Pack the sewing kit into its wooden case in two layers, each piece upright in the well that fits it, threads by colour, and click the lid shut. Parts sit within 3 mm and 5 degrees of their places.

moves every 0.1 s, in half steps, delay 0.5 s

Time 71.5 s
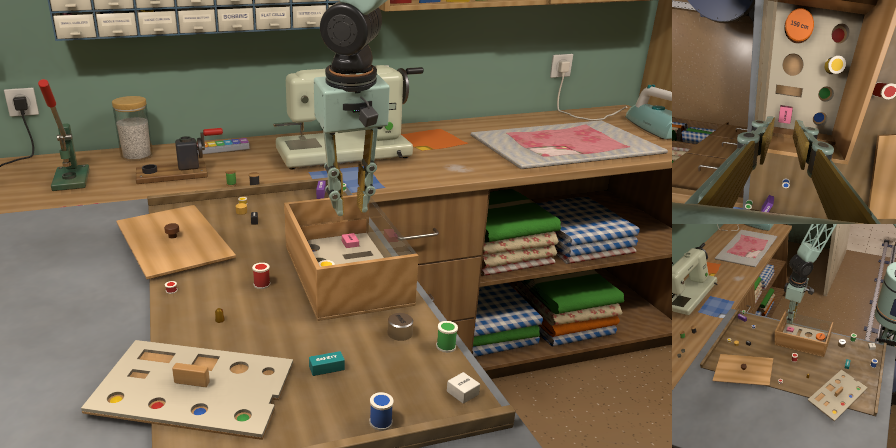C526 R506623537501599512403504474035e561441491

R469502635497518504500
R471506635499518504500
R471512633499516504500
R474538625499516504500
R477564610499514504500
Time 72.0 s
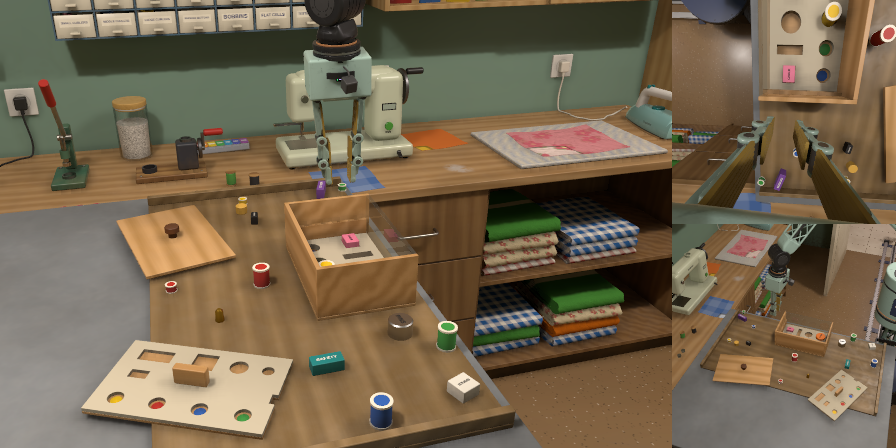C526 R501618562502600506401503485035e563450505

R483578582501510504500
R487574557503506505500
R493554529505504505500
R496532512
R500512502
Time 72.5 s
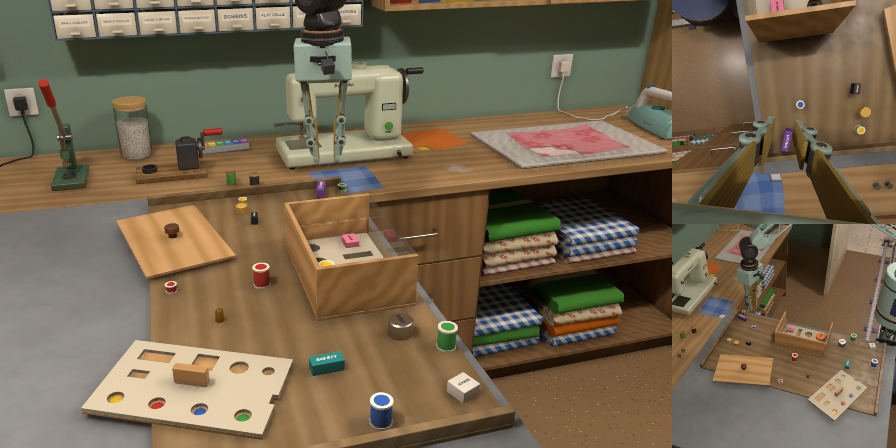C526 R493620596502600500400502500032e561471526

hold
hold
hold
R500514500
R500530500500502500500
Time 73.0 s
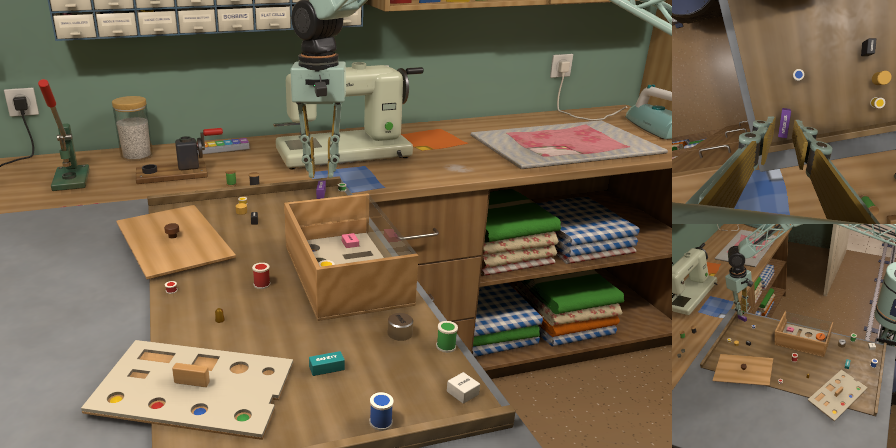C526 R490635609501600498400501506032e558489536

R500538500
R500534500
R500524500
R500520500
hold
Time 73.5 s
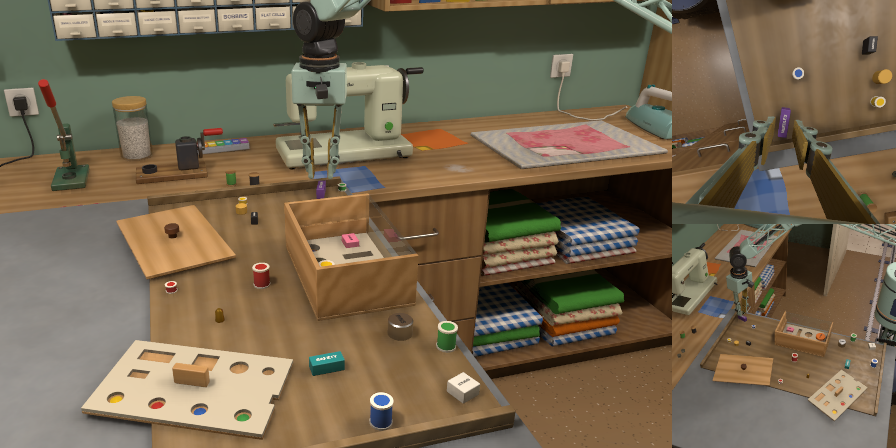C526 R490636609500600500400500506032e558489536

R500502500
hold
R500500500500500500482
hold
hold
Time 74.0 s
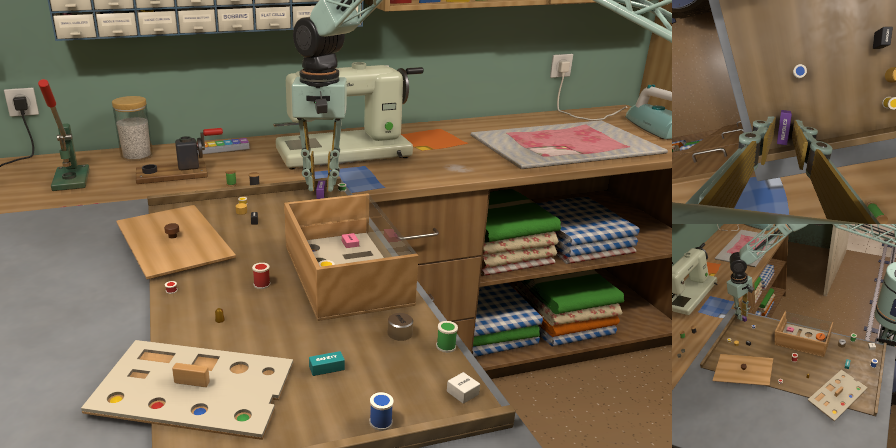C526 R490644609500600500400500507032e557494537

hold
hold
hold
hold
R500500500500500500495
